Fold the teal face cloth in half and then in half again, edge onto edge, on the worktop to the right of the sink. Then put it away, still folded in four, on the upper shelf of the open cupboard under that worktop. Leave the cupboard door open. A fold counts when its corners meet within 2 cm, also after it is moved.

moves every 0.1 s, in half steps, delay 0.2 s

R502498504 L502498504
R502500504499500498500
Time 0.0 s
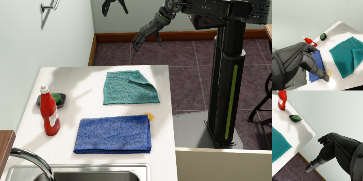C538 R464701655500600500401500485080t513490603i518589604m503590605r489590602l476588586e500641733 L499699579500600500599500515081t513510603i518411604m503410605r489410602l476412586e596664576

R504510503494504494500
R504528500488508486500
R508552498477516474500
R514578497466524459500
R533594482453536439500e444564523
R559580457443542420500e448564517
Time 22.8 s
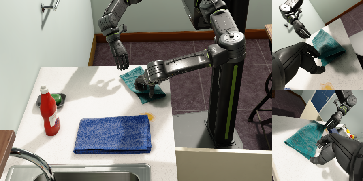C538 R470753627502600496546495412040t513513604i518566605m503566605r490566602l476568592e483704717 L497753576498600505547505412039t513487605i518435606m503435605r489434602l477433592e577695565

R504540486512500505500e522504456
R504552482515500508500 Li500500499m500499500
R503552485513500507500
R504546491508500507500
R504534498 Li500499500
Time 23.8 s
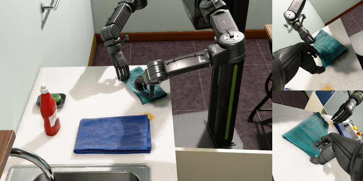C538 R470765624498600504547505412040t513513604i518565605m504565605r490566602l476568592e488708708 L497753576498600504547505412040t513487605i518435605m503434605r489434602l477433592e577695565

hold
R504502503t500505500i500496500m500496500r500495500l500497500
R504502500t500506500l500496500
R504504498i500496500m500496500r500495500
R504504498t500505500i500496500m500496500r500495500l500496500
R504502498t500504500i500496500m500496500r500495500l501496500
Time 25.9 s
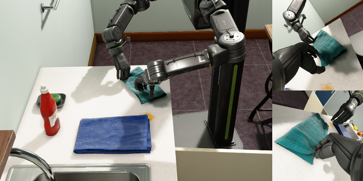C538 R472765620498600505546505412003t512528606i519543606m504543606r490539603l477541592e491708704 L497753576498600504547505412040t513487605i518435605m503434605r489434602l477433592e577695565

Rt502520494i498492497m500498498
Rt503523492i498490496m500496498
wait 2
R504492507497500499500
R506480511495502496500
R510462519491504496500
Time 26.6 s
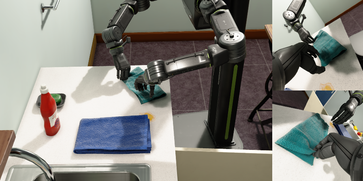C538 R472765620498600505547505412001t511530605i517544606m503543606r490538603l477540591e491708704 L497753576498600504547505412040t513487605i518435605m503434605r489434602l477433592e577695565

R515448524487506493500e463476557
R515446524488506495500e467476552
R513456520490506494500
R509472513
R507486508
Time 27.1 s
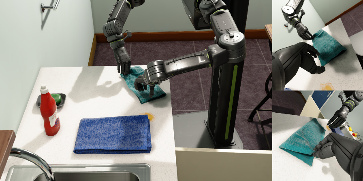C538 R474757623500600499544499410001t511530605i517544606m503543606r490538603l477540591e486705712 L497753576498600505547505412040t513487605i518435605m503434605r489434602l477433592e578695565

Ri500488495
hold
hold
hold
L498510508495502498500
L492524515491502496500
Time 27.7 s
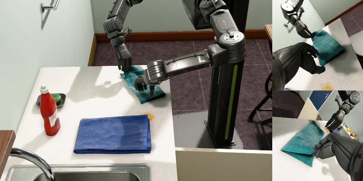C538 R475755623502600497543496410001t511531605i518545606m503544606r490538603l477540591e484704715 L497753576498600505547505412040t513487605i518435605m503434605r489434602l477433592e577695565

L486542524485506494500
L483552527485506492500
L486550524485506494500
L491544516
L496532509494502497500
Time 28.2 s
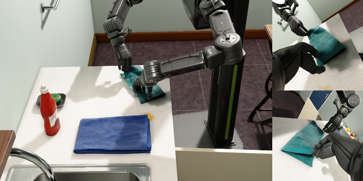C538 R475755623502600497543496410001t511531605i518545606m503544606r490538603l477540591e484704715 L495759579501600498544498410040t513487605i518435605m503434605r489434602l477433592e574696565

L500522504
L502512504
hold
Li500499501
L501504502500500500500i500499501
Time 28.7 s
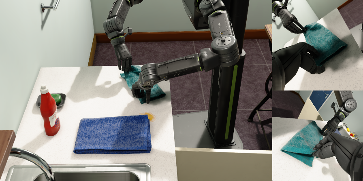C538 R475755624502600497543496410001t511531605i518545606m503544606r490538603l477540591e484704715 L494764580503600494543494410039t513487605i518435605m503435605r489434602l477433592e571698565

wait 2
Lt500497500i500502500m500502500r500503500l500502500
L500504504t500495500i500505500m500504500r500505500l500504500
L499502507t500495500i500505500r500505500l500504500
L499502507t500495500i500505500m500504501r500505500l500504500
L499502507t500496500i500505500m500504501r500505500l500504500
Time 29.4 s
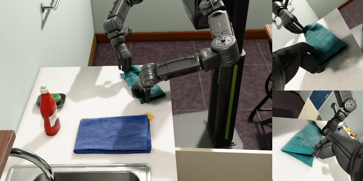C538 R475755624502600497543496410001t511531605i518545606m503544606r490538603l477540591e484704715 L493764581503600495543494410032t513483605i518439605m503438605r489438602l477436592e571698565

L499502507t500496500i500505500m500504501r500505500l500505500
L499504507t500496500i500505500m500505500r500505500l500505500
L499504507t500495500i500505500m500505500r500505500l500505500
Lt500495500i500505500m500505500r500505500l500505500
L498502505t500495500i500505500m500504500r500505500l500506500
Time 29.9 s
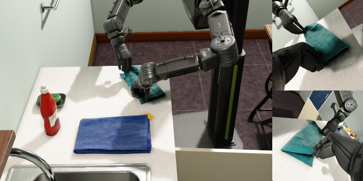C538 R475755624502600497543496410001t511531605i518545606m503544606r490538603l477540591e484704715 L493764582503600495543494410021t513478605i517445605m503444605r489445602l476442592e570699565

L499502507t500495500i500505500m500504500r500505500l500506500
L499502507t500495500i500505500m500504501r500506500l501506500
L499502507t500495500i500505500m500504501r500506500l501506500
L499502507t500494500i500506500m500504501r500506500l500506500
L499502507t500494500i500506500m500505500r500506500l500506500
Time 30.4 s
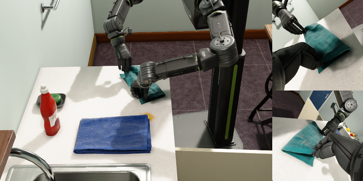C538 R475755624502600497543496410001t511531605i518545606m503544606r490538603l477540591e484704715 L492764583503600495543494410007t513471605i517452606m503451605r489453602l477451592e570699565

L499502507t500493500i500507499m500506500r500506500l500506500
Lt500496499i500507498m500506500
Li500507498m500506499
Lt500491498i500504499m500502499
Lt501484496i499506498m500502498
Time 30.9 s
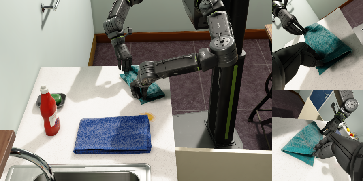C538 R475755623502600497543496410001t511531605i518545606m503544606r490538603l477540591e484704715 L492764584503600495543494410002t513471606i518457606m503457606r489461603l477459592e570699565

Lt501478494i499508497m500503498
Lt502475492i499511496m501505498
hold
R502496504 L505496502501500502500
R505494504499500503500 L510484501502500504500m500506497
R507488508497498504500 L519466501507500508500t501476492
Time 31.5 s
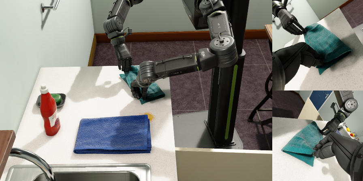C538 R475755623502600497543496410001t511531605i518545606m503544606r490538603l477540591e484704715 L492764584503600494543494410000t514469607i520457606m504457606r489461603l477460592e570699565

R511482512496498505500 L526448502508498511500
R512480514494498506500 L529436503509498513500
R513480516494498506500 L529436503509498513500t501476492i496513495m501507497
R511484512496498505500 L522448504507500510500
R507488510 L517464502506500506500
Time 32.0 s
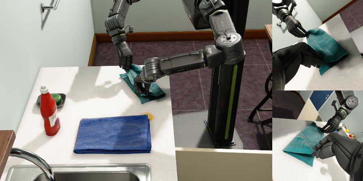C538 R476752625499600494544495410001t511531605i518545606m503544606r490538603l477540591e482702719 L496756584496600499544501410000t514468606i521457606m503457606r489461603l477460592e577695565

L510478501504500503500
hold
hold
hold
hold
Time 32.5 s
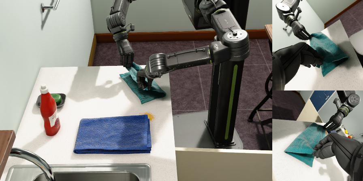C538 R477751626498600493544495411001t511531605i518545606m503544606r490538603l477540591e482702721 L497751584493600502544505410000t514468606i523457606m504457606r489461603l477460592e581693566

R513486507498500501500 L514486504501500502500
R526472513 L527472508504500503500
R551454527496500500500e486466537 L553454521505500502500e553482510
R575446541495500498500e482454551 L575446534505502502500
R594456551496500493500e484456554 L594456547506502499500
R601474557500500491500 L601472552507500496500
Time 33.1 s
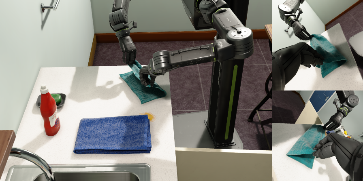C538 R483746628498600492544493411001t511531605i518545606m503544606r490538603l477540591e480697725 L503746586492600504544507410000t514468606i523457606m504457606r489461603l477460592e587690567

R590490549501500490500 L588490548508500493500
R568502538502500492500 L567500536507500492500
R542504523503500494500 L542504523
hold
hold
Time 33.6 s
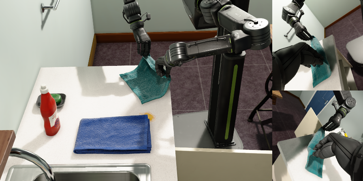C538 R497743636502600491544491410001t511531605i518545606m503544606r490538603l477540591e478692733 L518743594495600507544509411000t514468606i523457606m504457606r489461603l477460592e599686571

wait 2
L502498504
hold
R501500502 L499500503
R494504497496498502500 L494504497497500504500
R480510488496498505500 L481510490497498506500
